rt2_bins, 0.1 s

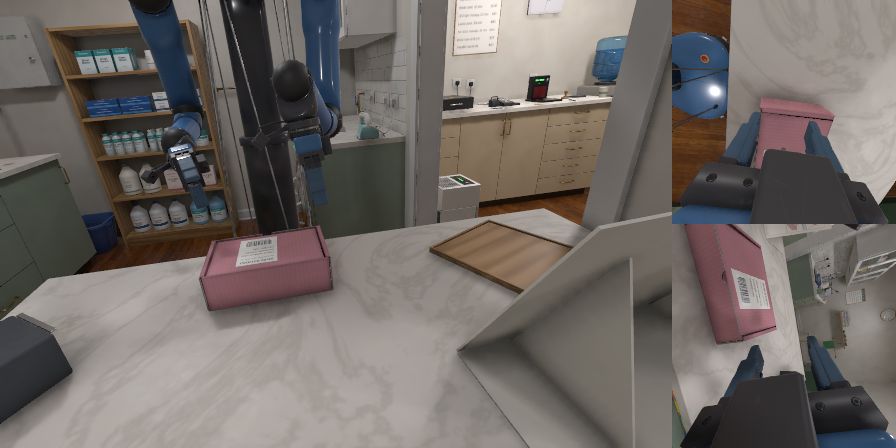R 410 -128 176, 89 33 -32, 34 0 94, 59. L 480 124 153, 14 11 -98, 99 2 14, 60. Base. Camera 1132 72 378, -91 12 -41, 16 98 -8

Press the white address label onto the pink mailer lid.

0 128 117 132 128 128 128 94 125 146 132 127 124 128 93 128 128 128
